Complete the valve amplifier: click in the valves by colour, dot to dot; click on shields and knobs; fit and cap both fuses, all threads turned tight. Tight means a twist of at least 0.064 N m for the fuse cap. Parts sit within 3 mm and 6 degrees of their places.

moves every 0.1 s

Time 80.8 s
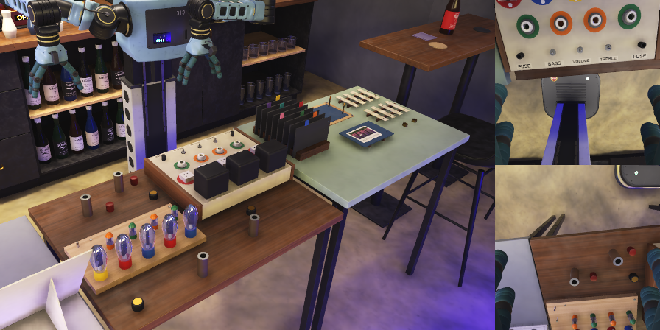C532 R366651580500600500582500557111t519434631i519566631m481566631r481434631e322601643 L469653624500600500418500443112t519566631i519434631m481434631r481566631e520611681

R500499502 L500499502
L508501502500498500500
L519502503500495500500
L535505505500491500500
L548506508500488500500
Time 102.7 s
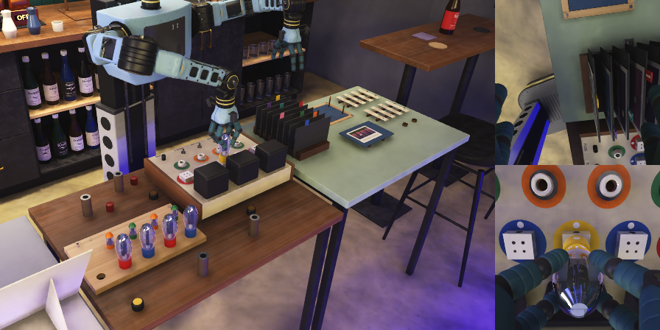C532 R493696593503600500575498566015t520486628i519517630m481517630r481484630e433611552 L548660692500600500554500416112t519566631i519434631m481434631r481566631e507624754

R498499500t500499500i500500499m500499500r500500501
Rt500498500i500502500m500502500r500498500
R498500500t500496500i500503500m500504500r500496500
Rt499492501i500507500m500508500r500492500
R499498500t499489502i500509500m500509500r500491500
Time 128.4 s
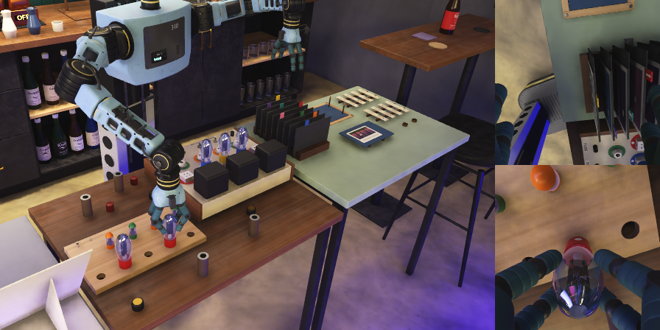C532 R459713505500600500594500535024t519480631i519521631m481520632r481480631e397626538 L547660692500600500554500416112t519566631i519434631m481434631r481566631e507624754

Rt500516493i500475489m500475488r500524489
R499498501t500530482i500455469m500455468r500544469
R499488500t500539471i500448450m500447449r500551450
R500473500t499536473i500449451r500550451
R504453501t498534476m500449451r500549453e494482501
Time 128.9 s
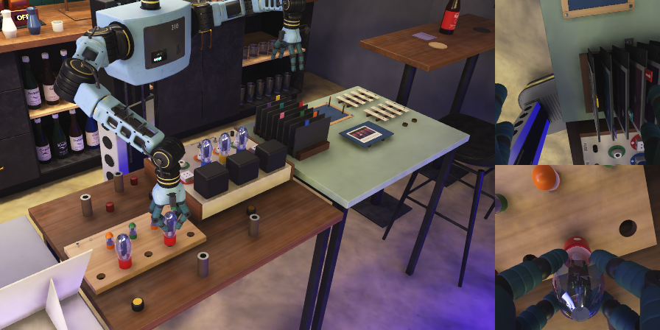C532 R459710505500600500594500535016t520486628i519518630m481517630r481484630e396625538 L548660692500600500554500416112t519566631i519434631m481434631r481566631e507624754

R509436504500499500500i500450452e497477501
R516426509501498500500e502474502
R522424516501497500500
R528427524500496501500
R533431531500495501500
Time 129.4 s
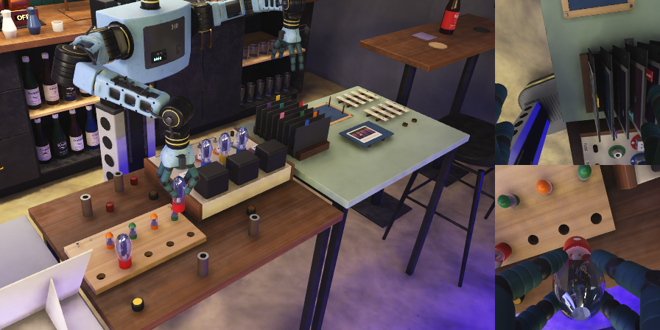C532 R466682510500600500593500538016t520485628i519518630m481517630r481484630e395615538 L547660692500600500554500416112t519566631i519434631m481434631r481566631e507624754

R538437538500495500500
R541444544500495500500e531475508
R544451550501495500500e535474511
R546457554501494500500
R547465558501494500500
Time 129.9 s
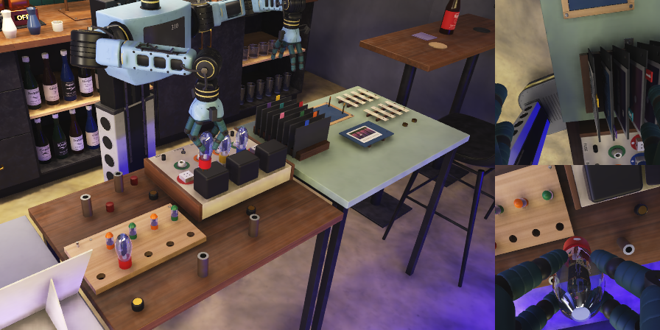C532 R483658529500600500589500545016t520485628i519518630m481517630r481484630e407604542 L547660692500600500554500416112t519566631i519434631m481434631r481566631e507624754

R547472561500494500500
R547479563500495500500e546486521
R547485565500495500500e547488525
R546493567501495499500e547492527
R544500569501494499500t498533478i500450451e546497529
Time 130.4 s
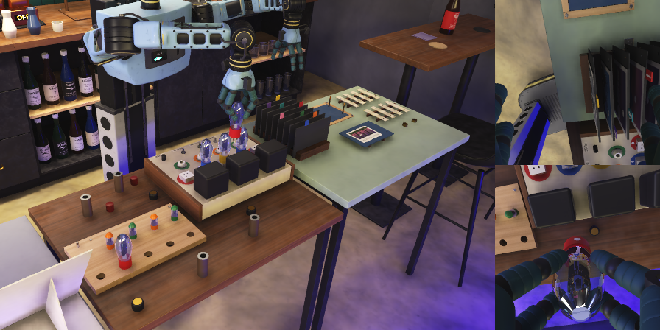C532 R503650556499600500586501552016t520485628i519518630m481517630r481484630e426598552 L548660692500600500554500416112t519566631i519434631m481434631r481566631e507624754

R541508570501494499500e545501531
R537515570500494499500e544505532
R533524570500495499500e541510533
R529532569501495499500i501450451m501450450r501549453e538514533
R523540566501495499500
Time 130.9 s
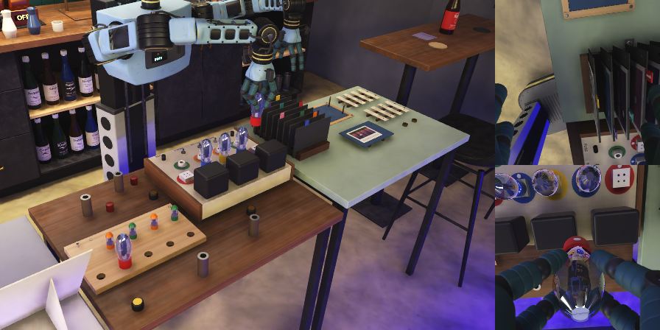C532 R517655584499600499581501558016t520485628i519518630m481517630r481484630e444600567 L548660692500600500554500416112t519566631i519434631m481434631r481566631e507624754

R517547563501494499500
R511554558500495499500
R506558554500496499500e522526524
R500556545501497499500e518524520
R497549536501498499500e513520516
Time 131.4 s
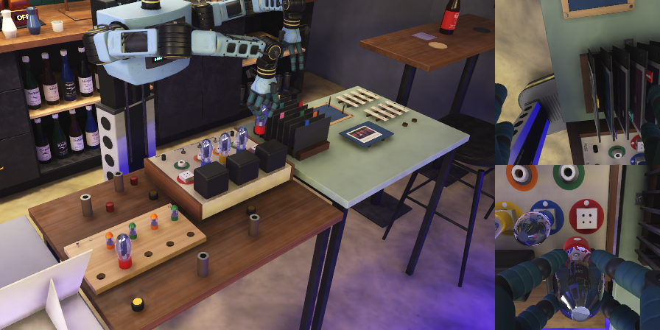C532 R522679612499600499577501564016t520485628i519518630m481517630r481484630e455610578 L548660692500600500554500416112t519566631i519434631m481434631r481566631e507624754

R496533521
R497517510
hold
hold
hold
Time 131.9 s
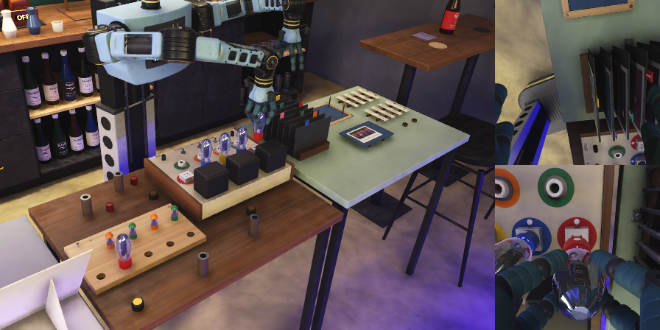C532 R522687617500600500576500565016t520485628i519518630m481517630r481484630e457613581 L548660692500600500554500416112t519566631i519434631m481434631r481566631e507624754

hold
hold
R498499499
R497499498
hold
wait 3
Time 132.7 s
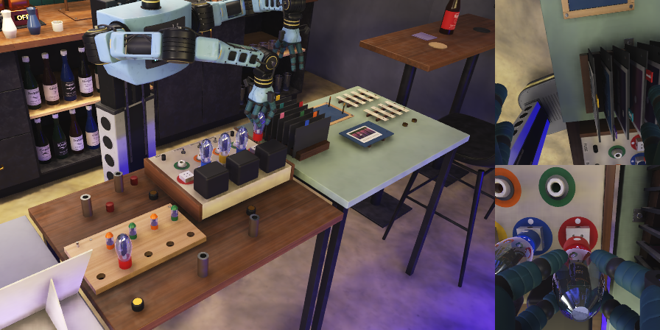C532 R521687617500600500576500565016t520485628i519518630m481517630r481484630e456613580 L548660692500600500554500416112t519566631i519434631m481434631r481566631e507624754

R497506500500498498500
R497513500500496496500t498533479i501450450m501450450r501549453
R496516500500496496500i501450450m501450450r501549453
R497515500i501450450m501450449r501549453
R498513500i501450451m501450450r501549453
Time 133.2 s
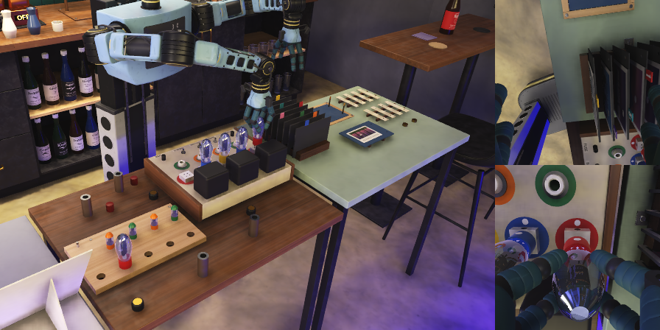C532 R521693617503600500574497567016t520485629i519518630m481517630r481484630e456615579 L548660692500600500554500416112t519566631i519434631m481434631r481566631e507624754

R499511500i501450451m501450450r501549453
Ri501450451m501450450r501549453
Ri501450451m501450450r501549453
Ri501450450m501450450r501549453
Ri501450450m501450450r501549453
Ri501450450m501450450r502549453
Ri501450450m501450450r502549453
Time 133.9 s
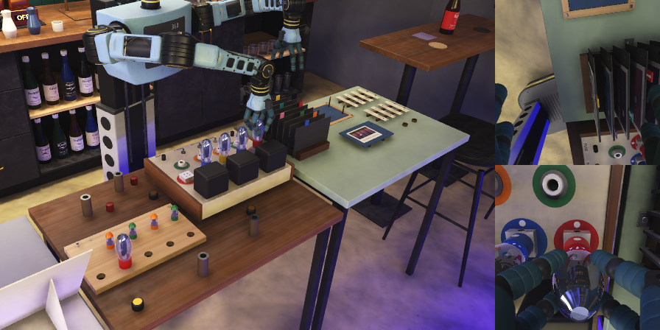C532 R521695617503600500574497567016t520485629i519518630m481517630r481484630e456617579 L548660692500600500554500416112t519566631i519434631m481434631r481566631e508624754

R498504499i501450450m501450450r502549453
R498508499t497533479i502450450m502450450r502549453
R498512499i502450450m502450450r502549453
R499514499i502450450m502450450r502549453
R499514499i502450450m502450450r502549453
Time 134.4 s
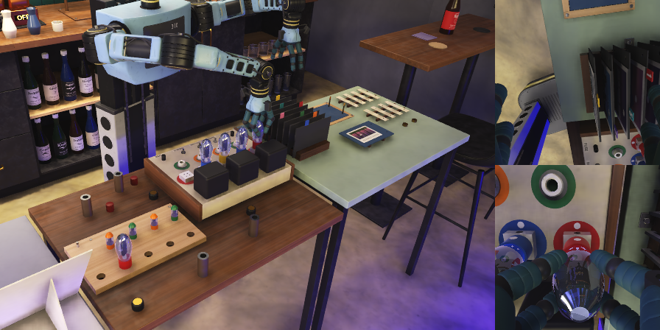C532 R521696617504600500574497567016t519485629i519518630m481517630r481484630e456618579 L547660692500600500554500416112t519566631i519434631m481434631r481566631e508624754

R499513499500500500500t499535475i500450453m500450452
hold
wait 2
R498504499
R499498499
R499497500
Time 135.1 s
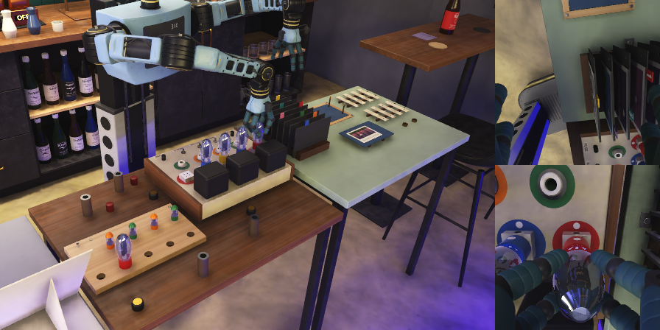C532 R521697617504600501574497567016t520486628i519518630m481517630r481484630e456618579 L548660692500600500554500416112t519566631i519434631m481434631r481566631e508624754

hold
hold
hold
R498498500500500499500
hold
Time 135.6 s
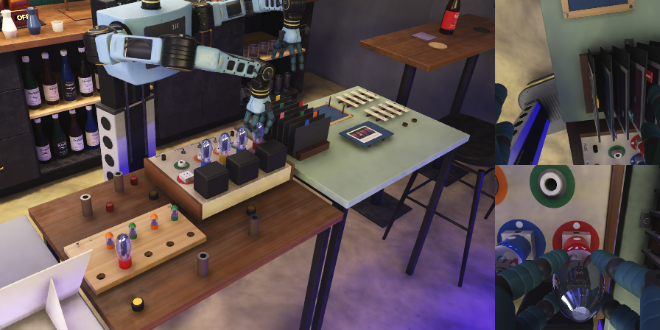C532 R521697617504600501574497567016t520486628i519518630m481517630r481484630e456618579 L548660692500600500554500416112t519566631i519434631m481434631r481566631e507624754

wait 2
Rt499519491i500468482m500468482r500531482
R498499499t500501500i500501500m500501500r500501500
Rt500498500i500502500m500502500r500498500
R498500500t500496500i500503500m500503500r500496500
R499500500t499492501i500506500m500507500r500492500
R499498500t499489502i500507500m500508500r500490501
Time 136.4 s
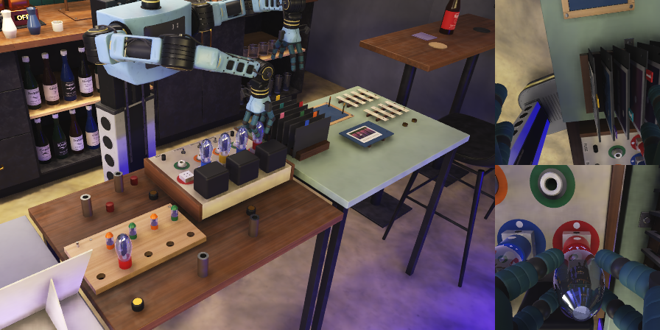C532 R521697617504600501574497567026t520480629i519523631m481522631r481479630e456618578 L548660692500600500554500416112t519566631i519434631m481434631r481566631e507624754

R498488500t498490502i500507500m500508500r500491501e500492502
R497476499t499495501i500503500m500503500r500496500e497486499
R494458494r500499500e492476494
R488446487500499500500e486472486
R478444474500497500500e476469475
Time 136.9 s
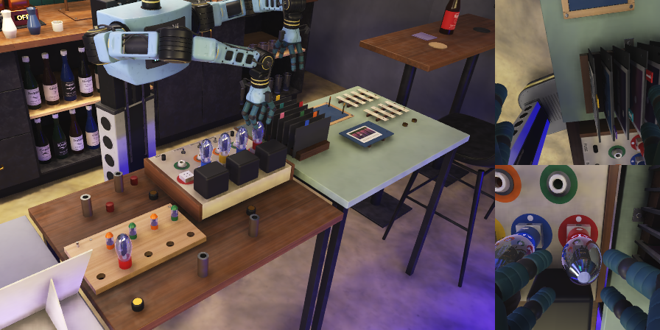C532 R520688616504600501574496567040t519472631i519529631m481529631r481472631e454611576 L548660692500600500554500416112t519566631i519434631m481434631r481566631e507624754

R468451461500496501500e466472465
R460464450500495501500e458478458
R454476443500494501500e452485456
R452487441500493501500e449494457
R450495439500493502500e446498461
